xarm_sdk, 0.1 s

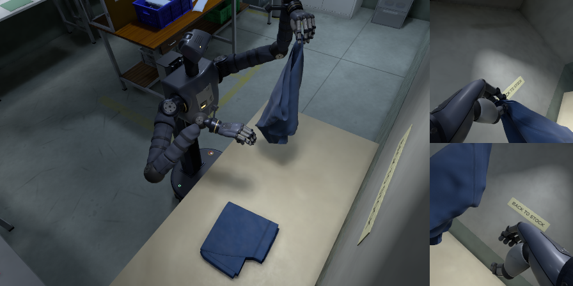R 510 -176 1196, 61 21 -76, 72 25 64, 51, tips 14 14 125, 21 80 126, 4 80 125, -12 80 122, -27 83 110. L 545 133 1521, 51 -49 -71, -51 49 -71, 0, tips 20 -46 122, 26 -58 127, 4 -49 123, -13 -47 122, -27 -49 109. Base. Camera 931 -850 2147, -43 47 -77, 79 61 -7
right.set_servo_cartesian([510.1, -175.7, 1196.1, 139.9, 0.0, 109.2])
right.set_gripper_position(452)
right.move_thumb(14.5, 13.7, 124.6)
right.move_index(21.0, 79.7, 125.7)
right.move_middle(4.0, 79.9, 125.4)
right.move_ring(-12.3, 80.2, 121.7)
right.move_little(-27.0, 82.5, 109.7)
left.set_servo_cartesian([544.5, 132.7, 1521.5, -135.0, -0.2, -134.0])
left.set_gripper_position(0)
left.move_thumb(19.9, -46.2, 122.0)
left.move_index(26.1, -58.3, 126.9)
left.move_middle(4.0, -49.2, 123.2)
left.move_ring(-12.5, -47.4, 121.7)
left.move_little(-27.4, -49.5, 109.3)
base.move(0.0, 0.0, 0.0)

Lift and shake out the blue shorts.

right.set_servo_cartesian([510.7, -185.0, 1193.4, 142.9, 0.3, 109.2])
right.set_gripper_position(511)
right.move_thumb(15.5, 9.6, 124.6)
right.move_index(21.1, 83.8, 125.7)
right.move_middle(4.0, 84.0, 125.4)
right.move_ring(-12.3, 84.4, 121.7)
right.move_little(-27.0, 86.3, 109.2)
left.set_servo_cartesian([544.1, 133.0, 1522.1, -135.0, -0.2, -134.0])
left.move_thumb(18.8, -70.3, 109.0)
left.move_index(19.8, -36.5, 117.6)
left.move_middle(4.6, -44.3, 120.7)
left.move_ring(-12.6, -47.3, 121.7)
left.move_little(-27.3, -49.4, 109.3)
